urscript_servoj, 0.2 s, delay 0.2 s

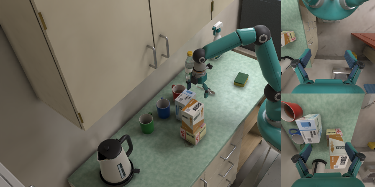R joints 43 -4 99 -11 66 -41, 305 -507 238, 11 0 -99, 1 100 0, 96. L joints -56 23 60 -12 114 53, 303 -21 457, 0 0 -100, 0 100 0, 96. Torso joints 520. Camera 1307 178 1488, -47 -53 -71, -65 75 -12
servoj([0.7521, -0.0636, 1.7363, -0.1910, 1.1549, -0.7144]) # right
rq_move(1) # right
servoj([-0.9849, 0.3952, 1.0446, -0.2073, 1.9887, 0.9283]) # left
rq_move(0) # left
set_torso([0.520])

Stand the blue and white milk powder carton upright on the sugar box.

servoj([0.9576, 0.0532, 1.6604, -0.0632, 1.0403, -0.9614]) # right
servoj([-0.9854, 0.3933, 1.0470, -0.2080, 1.9879, 0.9286]) # left
